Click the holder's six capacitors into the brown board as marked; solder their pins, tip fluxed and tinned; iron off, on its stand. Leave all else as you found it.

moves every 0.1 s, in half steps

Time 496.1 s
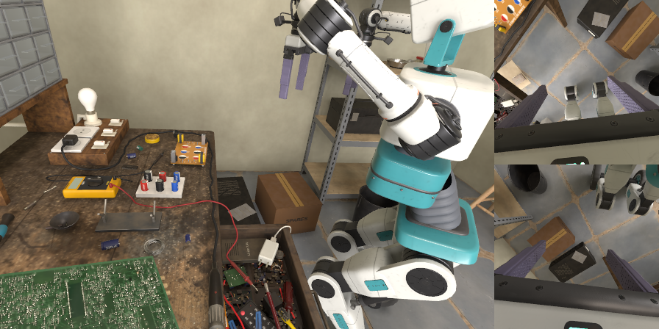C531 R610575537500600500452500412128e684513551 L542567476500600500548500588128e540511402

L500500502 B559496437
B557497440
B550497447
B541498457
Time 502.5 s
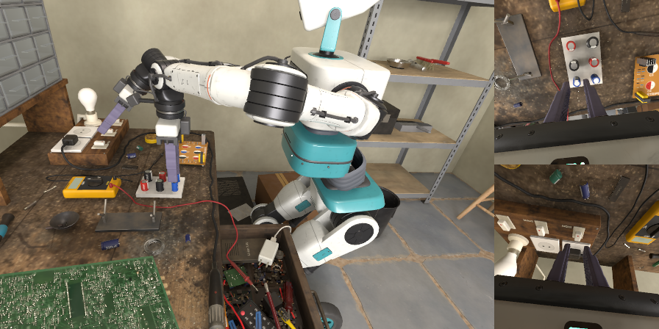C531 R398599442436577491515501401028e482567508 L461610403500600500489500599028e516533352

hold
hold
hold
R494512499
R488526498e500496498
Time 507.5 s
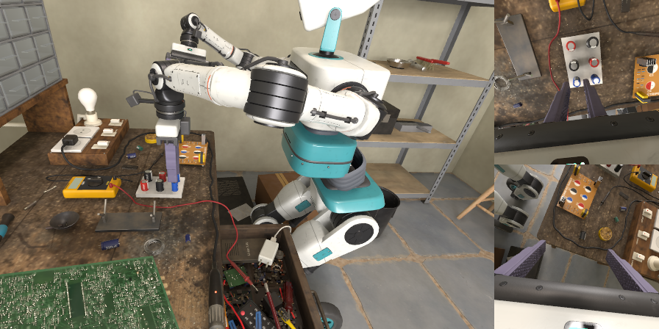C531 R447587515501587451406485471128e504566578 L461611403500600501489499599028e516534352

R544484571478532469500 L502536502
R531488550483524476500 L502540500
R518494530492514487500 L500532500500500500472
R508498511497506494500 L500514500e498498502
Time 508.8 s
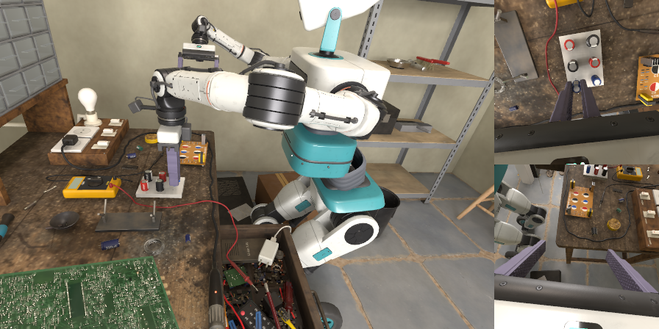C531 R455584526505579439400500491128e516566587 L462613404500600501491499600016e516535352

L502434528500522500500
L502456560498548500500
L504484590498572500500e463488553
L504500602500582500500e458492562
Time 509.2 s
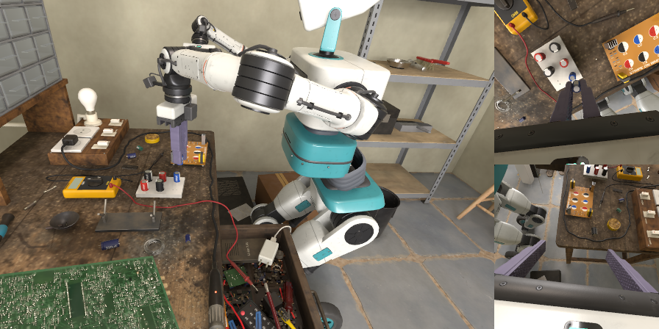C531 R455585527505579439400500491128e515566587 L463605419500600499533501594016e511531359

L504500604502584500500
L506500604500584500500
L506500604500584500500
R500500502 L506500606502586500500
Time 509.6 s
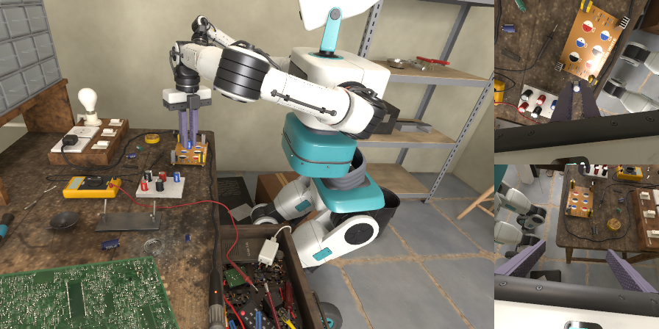C531 R455585527505579439400500491128e515566587 L464605442501600500583500555016e502532375

L504502606502582500500e471508583
L504506604500568502500e477506586
L505512600500550502500e483512583
L504514578502528502500e489512566
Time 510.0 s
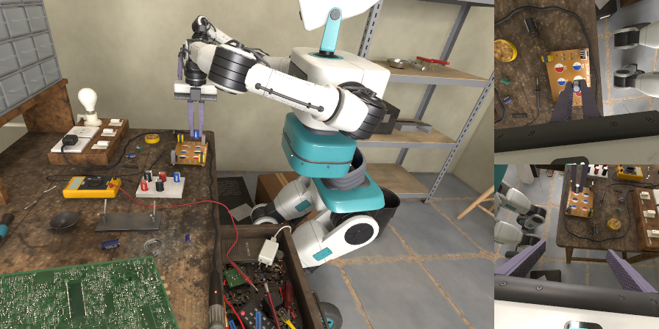C531 R455585527505579439400500491128e516566587 L466607465500600499599500512016e497534395

L501512552502512502500
L501506524
hold
L500500500
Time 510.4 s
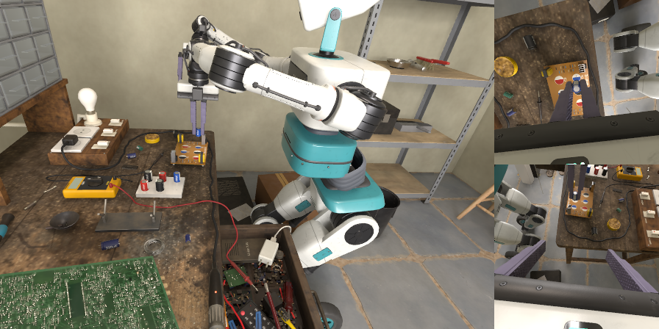C531 R455584527505579439400500491128e516566587 L466608470500600500600500509016e496536401

hold
L500502500
L500516500
L500532500
L500540500
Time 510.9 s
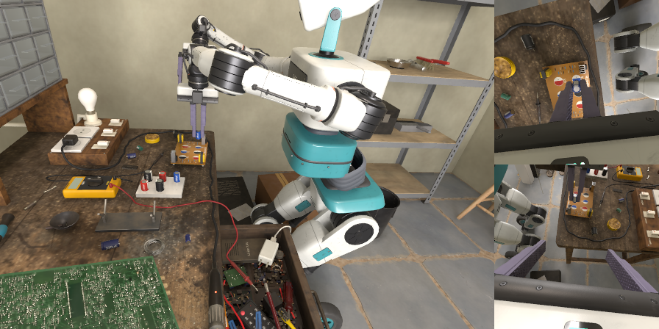C531 R455584527505579439400500491128e516566587 L466610470500600500600500509016e496538401

L500538498
L500530498
L498516500
L500506500
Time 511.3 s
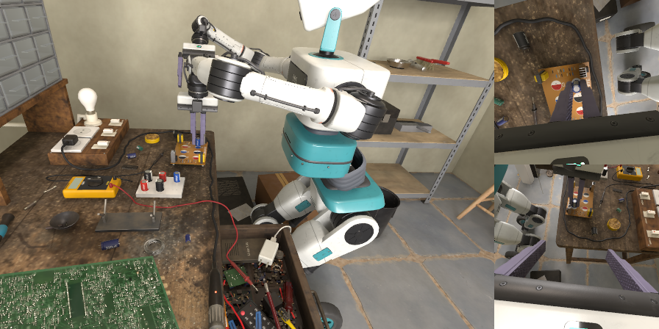C531 R455584527505579439400500491128e516566587 L466617470500600500600500509016e495541401

L500504500
hold
hold
L500510500
L500518500
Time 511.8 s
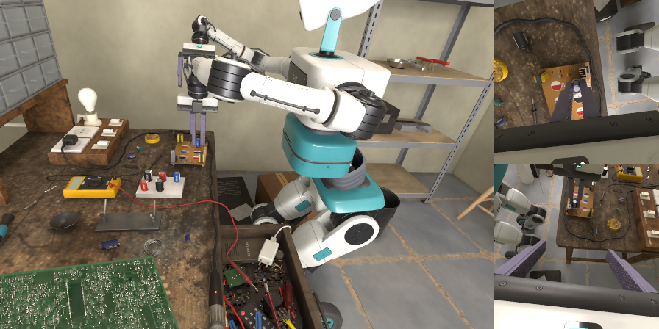C531 R455584527505579439400500491128e516566587 L466618470499600500600501509016e495541401

L500524500
L500530500
L500530500
hold
hold
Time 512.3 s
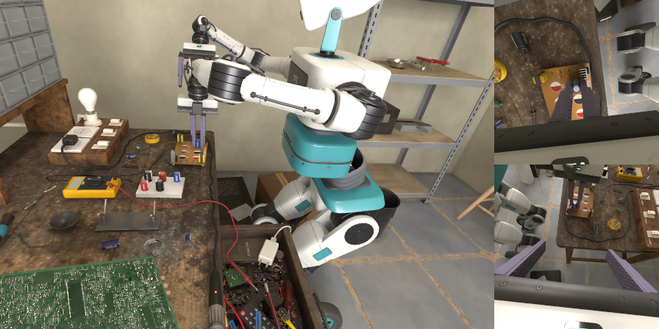C531 R455584527505579439400500491128e516566587 L466619470499600500600501509016e495542401

L502518500e500498502
L502512500
L500506500
L500502500500500498510
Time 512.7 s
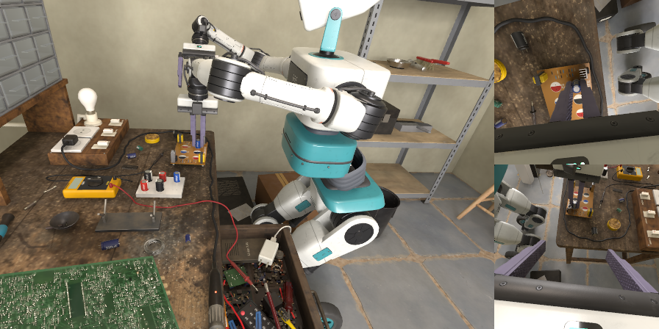C531 R455585527505579439400500491128e516566587 L466619470500600500600500509016e495541401

L500500500500500498507
hold
hold
hold
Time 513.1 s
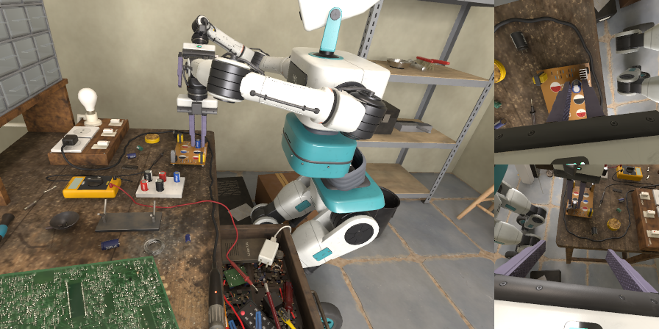C531 R455584527505579439400500491128e516566587 L466619470501600500600499509023e495541401

hold
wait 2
L500482500
L500462498500500500505
L498442488
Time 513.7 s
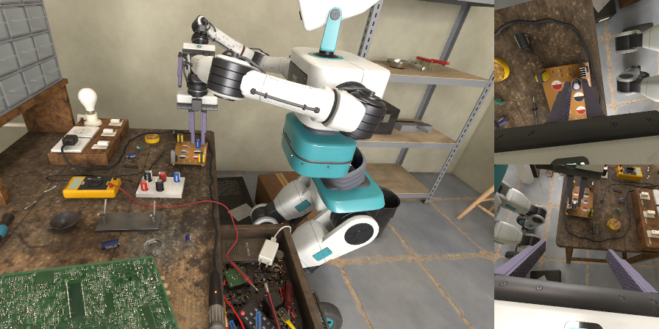C531 R455584527505579439400500491128e516566587 L466617470500600500600500509023e495540401

L496432472
L488452437
L481482402e514486421
L477498386500498500500e518496411
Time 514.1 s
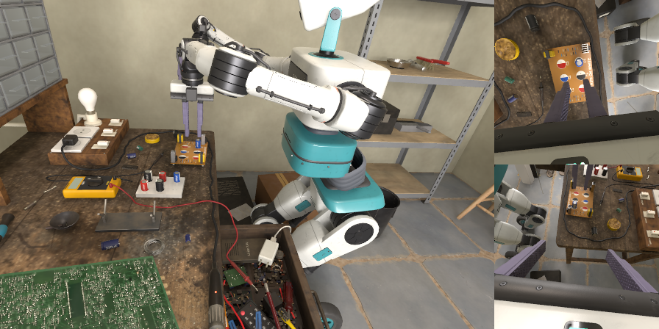C531 R455584527505579439400500491128e516566587 L463605456500600500600500509028e497535389

L479500386e523502414
L479502388e526504422
L477502388e529504428
L477502386498498500500
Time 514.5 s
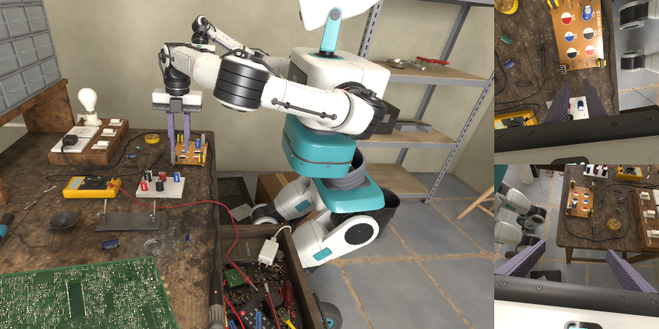C531 R455584527505579439400500491128e516566587 L458605431500600501600500510028e503535370

L479506388
L480512396
L482518408
L487520433e517508474
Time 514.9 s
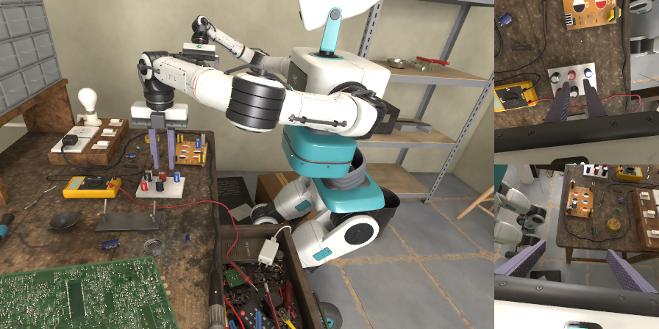C531 R455584527505579439400500491128e516566587 L453607410500600501599500511028e509539358

L490516457
L495506480
L499502494
hold
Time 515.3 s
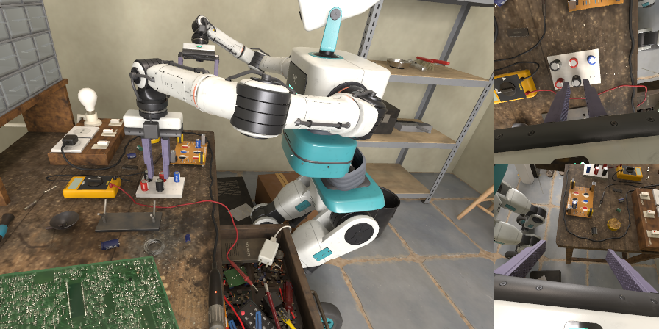C531 R455584527505579439400500491128e516566587 L452610402500600500599500511028e511540356

hold
L500516500
L500534500
L500542500
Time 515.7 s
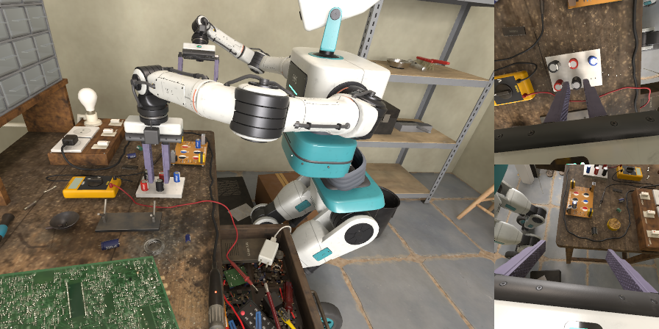C531 R455584527505579439400500491128e516566587 L452615402500600500599500511028e511541355

L500538500
L500522500
hold
L500500500
L500500500500500500472
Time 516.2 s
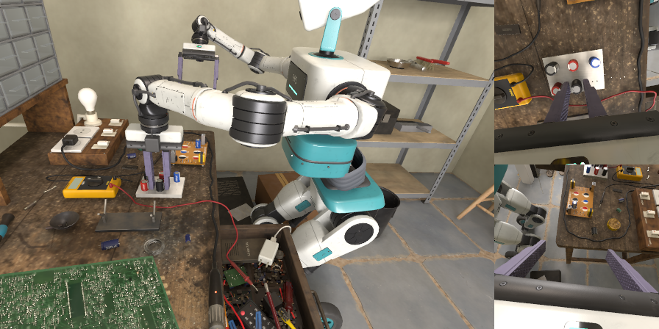C531 R455584527505579439400500491128e516566587 L452619402500600500599500511028e510544355

hold
hold
hold
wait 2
L500480500
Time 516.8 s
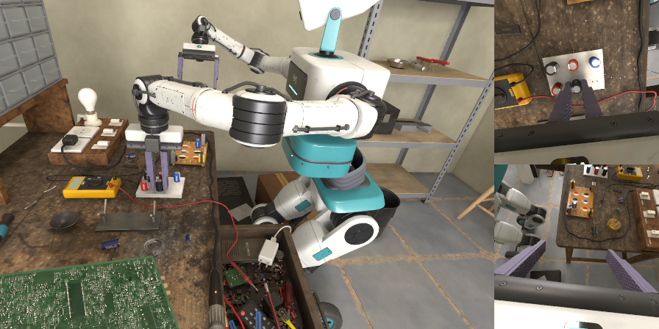C531 R455584527505579439400500491128e516566587 L452619402500600500599500511020e510544355

L500458502500502500500
L501438510500508500500e501468508
L505434524500522500500e496468515
L513456551500548500500e487478524
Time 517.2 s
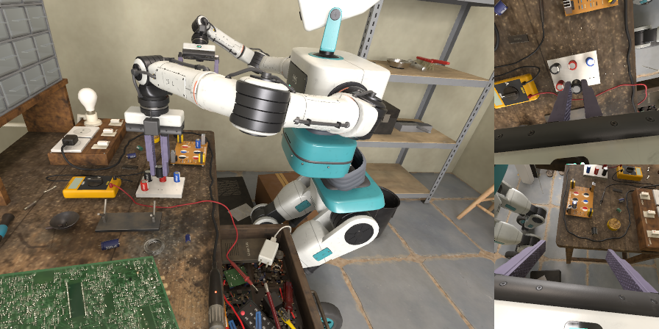C531 R455584527505579439400500491128e516566587 L452607405500600500600500502020e510538357

L518484576500570498500e480488533
L522496588500580500500
L522498590500584500500
L522502590500586500500
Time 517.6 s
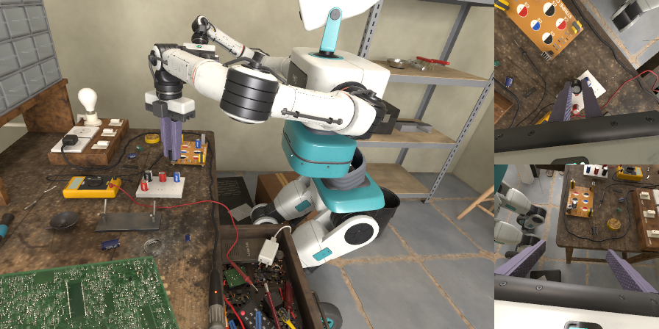C531 R455584527505579439400500491128e516566587 L457604423500600499584500446020e505537365

L522502592502586500500e473502552
L522500592502584500500e475502554
L523500594502580500500e476502560
L523508594502568500500
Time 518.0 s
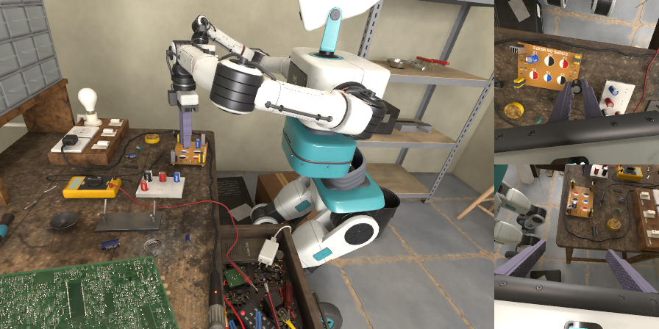C531 R455584527505579439400500491128e515566587 L462605443500600500535500406020e499538378

L522512592500552500500
L518514572500528500500
L511512549502510502500
L505506524
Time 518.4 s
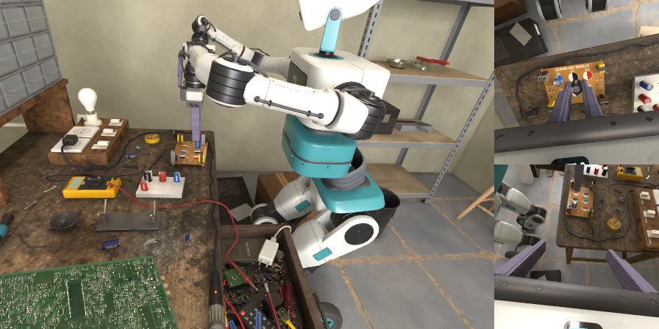C531 R455584527505579439400500491128e515566587 L466607459500600500510500400020e496540390

hold
hold
L500500500500500498500
hold
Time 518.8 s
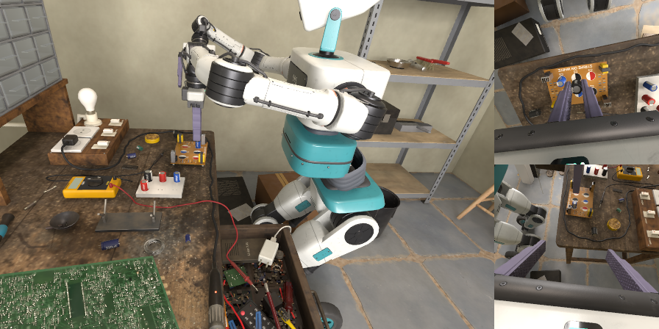C531 R455584527505579439400500491128e515566587 L467608460500600500510500400020e496540391

hold
L500518500
L498536500e498510500
L498542500
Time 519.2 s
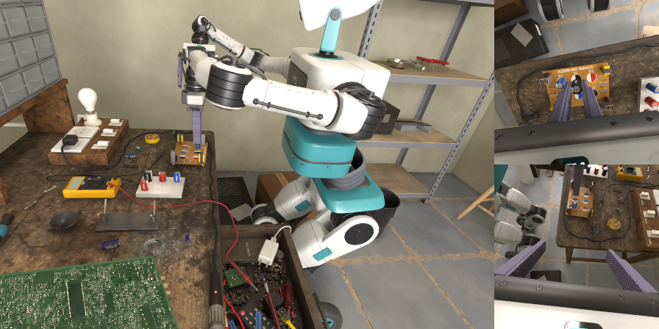C531 R455584527505579439400500491128e516566587 L467610460501600500510500400020e496542391

L500536500
L500528500
L500516500500500502500
L500508500
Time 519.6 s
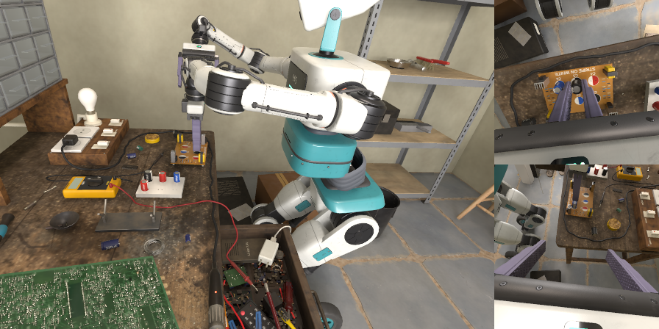C531 R455584527505579439400500491128e516566587 L467618460500600500510500400020e495545391

hold
hold
L500510500
L500518500
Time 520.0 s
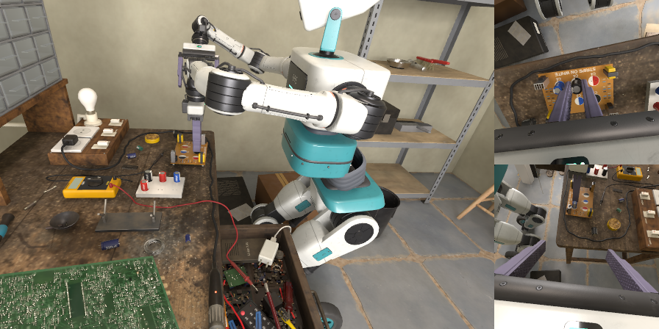C531 R455584527505579439400500491128e516566587 L467618460500600500510500400020e495545391

L500524500
L500530500
L500530500
hold
L500526498500500498500
hold
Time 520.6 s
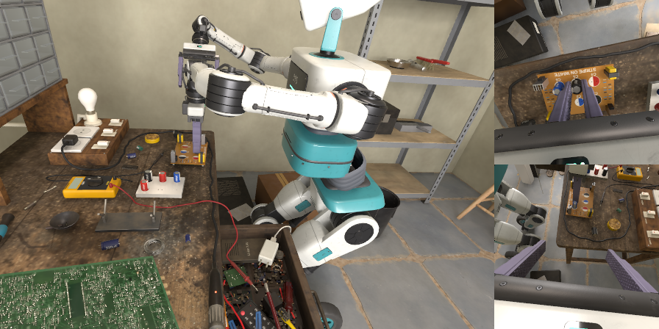C531 R455584527505579439400500491128e516566587 L467619460499600500510500400020e495546391

L500524500
L500518500
L500512500
L500506500
L500502500500500498510
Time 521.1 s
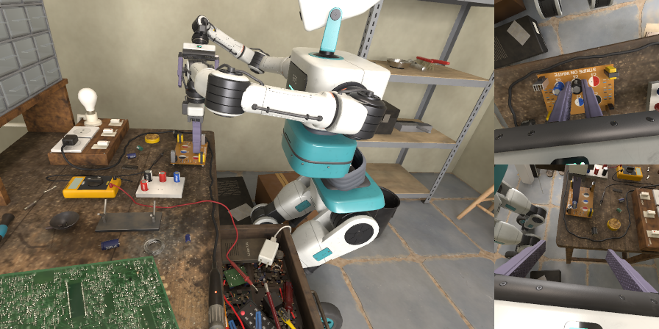C531 R455584527505579439400500491128e516566587 L466619460500600500510500400020e495546391

L500500500500500498507
hold
hold
hold
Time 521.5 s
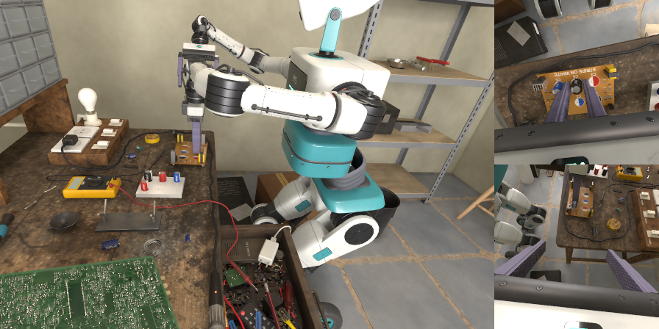C531 R455584527505579439400500491128e516566587 L466619460500600500510500400027e495546391

hold
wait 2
L500480500
L499458496
R500500500 L493438481e508466485
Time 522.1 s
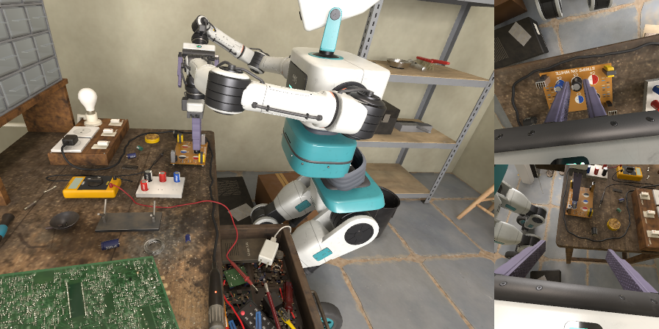C531 R455584527505579439400500491128e516566587 L466615460500600500510500400027e495544391

L485432460e512462472
L468456426e515480449
L458488395e519498431
L454500381500498500500
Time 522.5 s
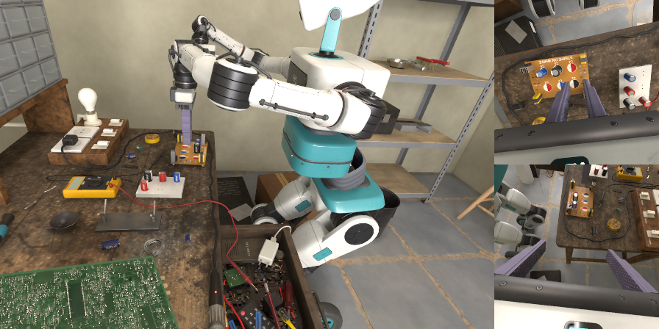C531 R455584527505579439400500491128e515566587 L460605445500600500510500400027e499539380

L452502383
L452502383
L454504383e522506453
L457512391e519508461
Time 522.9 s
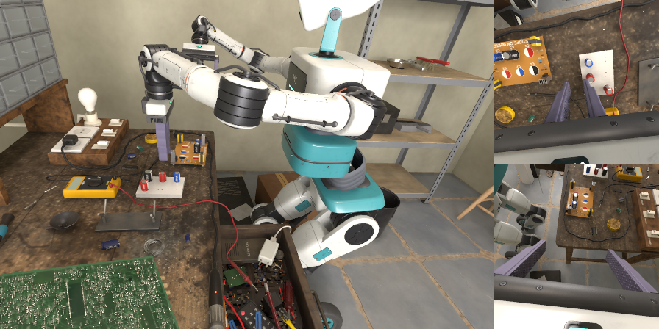C531 R455584527505579439400500491128e516566587 L449606418500600500510500401027e504541367

L461518402e512512472
L470520425
L479516452
L491510477
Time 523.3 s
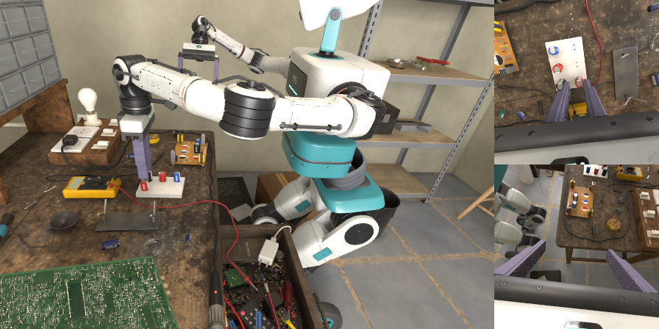C531 R455584527505579439400500491128e516566587 L442609402500600501510501401027e506544362

hold
hold
hold
hold
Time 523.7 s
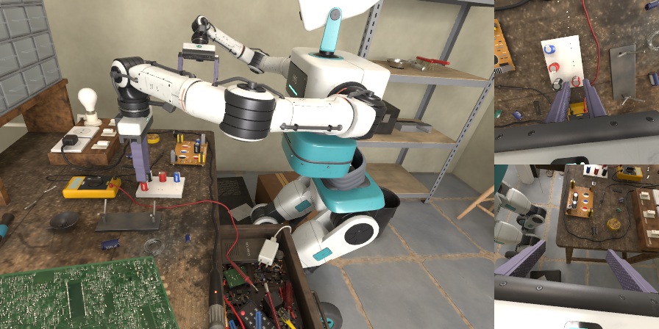C531 R455584527505579439400500491128e515566587 L442610401500600500510500401027e506544362

hold
L498500502
hold
hold
hold
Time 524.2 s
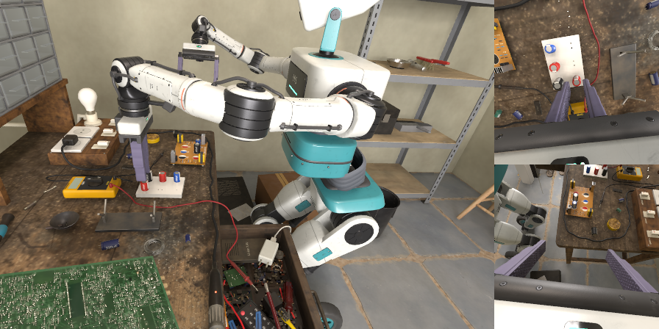C531 R455584527505579439400500491128e515566587 L442610401500600500510500401027e506544362

L500516500
L500534500
L500542500
L500538502
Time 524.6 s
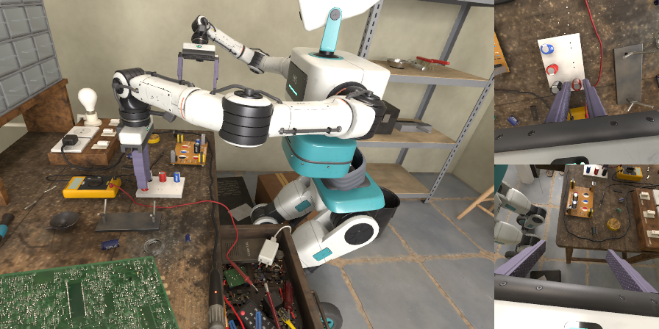C531 R455584527505579439400500491128e515566587 L442617401500600500510500401027e505547362

L500522500
hold
L500500500
L500500500500500500473
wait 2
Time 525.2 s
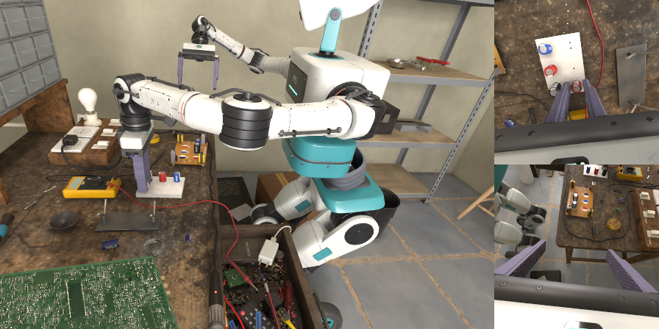C531 R455584527505579439400500491128e515566587 L442619401500600500511500401027e505549361

hold
hold
hold
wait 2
L500480502
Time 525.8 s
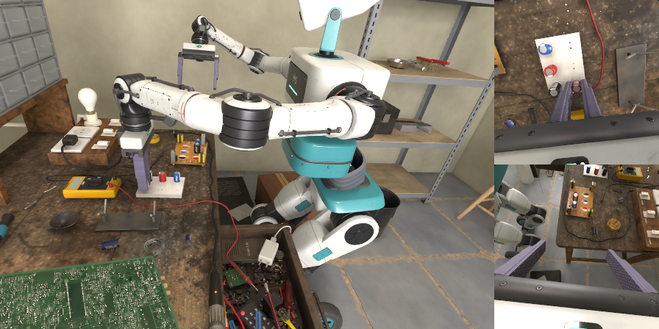C531 R455584527505579439400500491128e515566587 L442619401500600500511500401018e505549361

L500458502500498500500e502474502
L502438512500490500500
L506432527500478500500
L510454561500452500500
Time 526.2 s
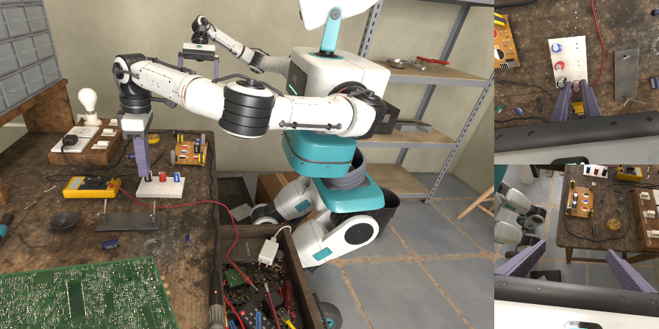C531 R455584527505579439400500491128e516566587 L442607404500600500519500402018e505543363

L516484593500430498500
L518498607500420498500e475482556
L519500608500416500500
L519500608500414500500
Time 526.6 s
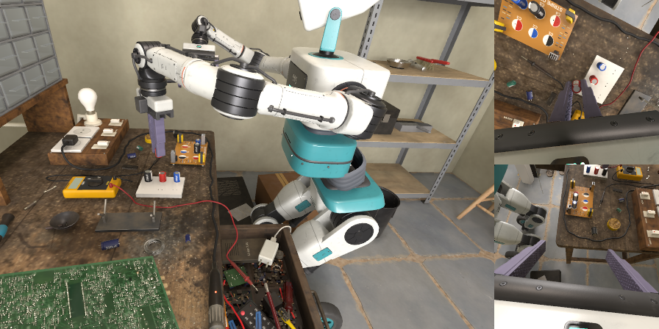C531 R455585527505579439400500491128e515566587 L446605426500600500570500429018e500539375

L519500608500414500500
L519500608502416500500e481492571
L519502608502418502500e486488575
L518508607500432502500e489494580
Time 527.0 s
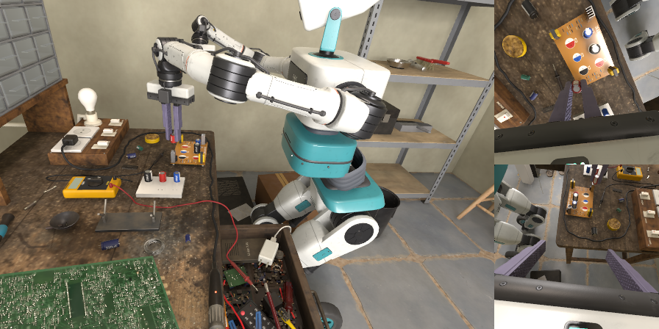C531 R455584527505579439400500491128e515566587 L451605451500600500599500485018e496537391

L518512601500450500500e493502580
L512512577502472500500
L509512551502490500500
L503508526
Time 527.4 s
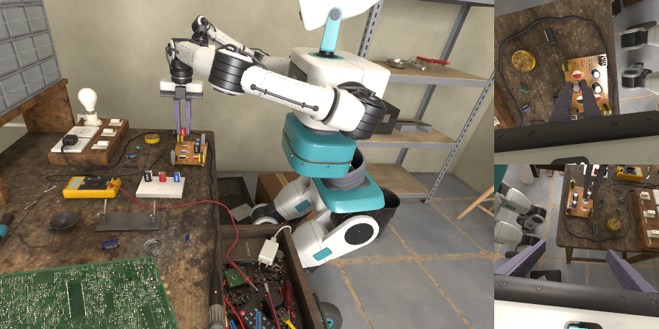C531 R455584527505579439400500491128e515566587 L454607467500600500600500509018e495538405

hold
hold
hold
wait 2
L500500498
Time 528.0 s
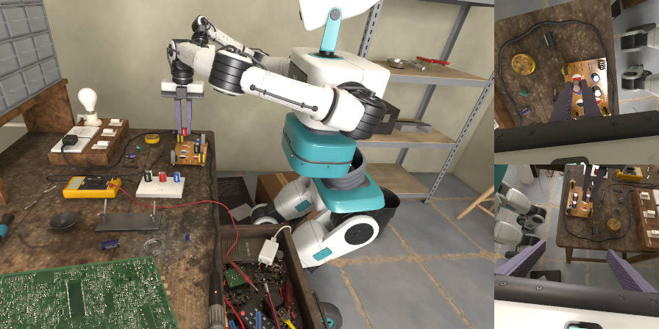C531 R455584527505579439400500491128e515566587 L454608469500600500600500509018e495539406

hold
hold
hold
L500516500
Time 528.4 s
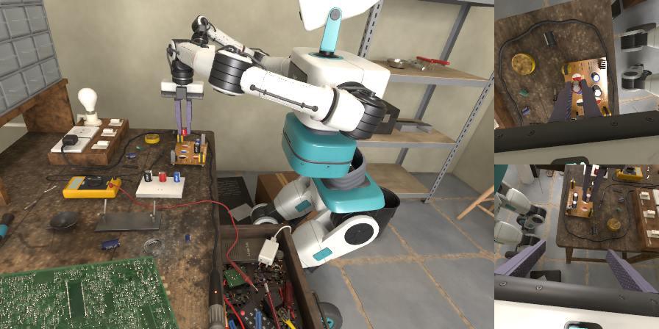C531 R455584527505579439400500491128e515566587 L454608469500600500600500509018e495539406

L500534500
L500542500500498500500
L500538500
L500528500
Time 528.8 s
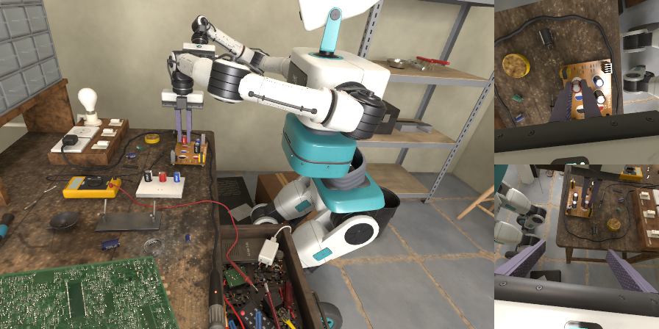C531 R455584527505579439400500491128e515566587 L454616469500600500600500510018e495543405

L502518500
L500508500
hold
hold
